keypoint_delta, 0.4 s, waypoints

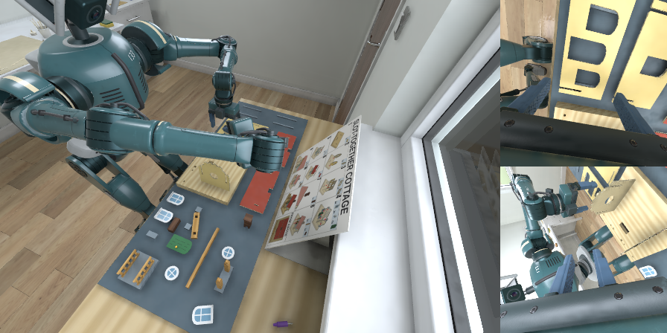R -35 409 453, -40 51 77, 25 86 -44, 30. L -76 612 729, 0 100 -1, 92 0 -38, 100. Base. Camera 679, 4 76 65, 100 -5 0

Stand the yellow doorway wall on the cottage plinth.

R500500500500500500500500500 L499542501502499499501501498 B500500500
